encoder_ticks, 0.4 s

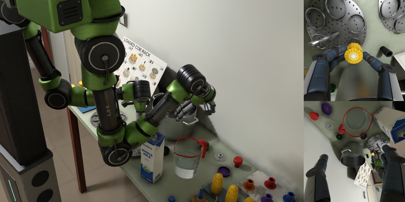R joints 26 -1 138 13 -94 -163, 445 -322 1167, 18 29 -94, -86 50 -1, 126, tips 0 -75 145, 12 74 147, -12 74 147. L joints -42 8 90 -40 -98 -93, 446 -17 947, 0 0 -100, 63 78 0, 35, tips 0 26 145, 12 -26 147, -12 -26 147. Torso joints 785. Base. Camera -398 -859 1902, 61 55 -57, 69 -72 3
2349,2036,3621,2195,980,195,126,0,-75,145,12,74,147,-12,74,147,1566,2138,3075,1588,929,993,35,0,26,145,12,-26,147,-12,-26,147,785,0,0,2048

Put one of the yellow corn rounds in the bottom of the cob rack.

2350,2036,3621,2195,980,195,126,0,-76,146,12,74,147,-12,74,147,1567,2137,3017,1592,974,1031,20,0,15,142,12,-16,144,-12,-15,144,785,0,0,2048
